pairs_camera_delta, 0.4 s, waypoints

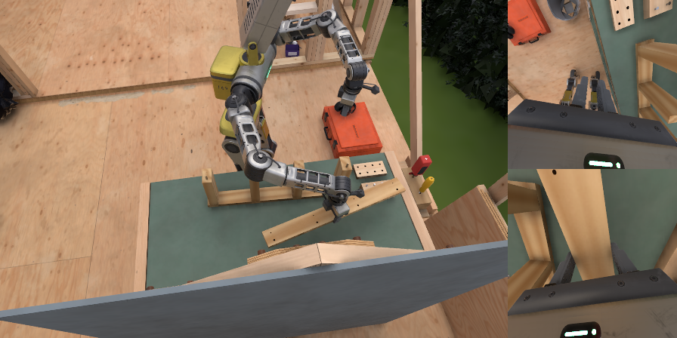R 302 169 1270, 4 53 85, 38 78 -50, 63. L 375 -237 1334, 4 52 85, -42 78 -46, 18. Base. Camera 1317, -4 -52 -85

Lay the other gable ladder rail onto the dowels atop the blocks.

R: position x=+0 y=-1 z=-1 rotation rx=+0.0 ry=+0.2 rz=+0.0 grip=-16 | L: position x=+0 y=+0 z=+0 | base forward=+0 left=+0 turn_left=-1.3
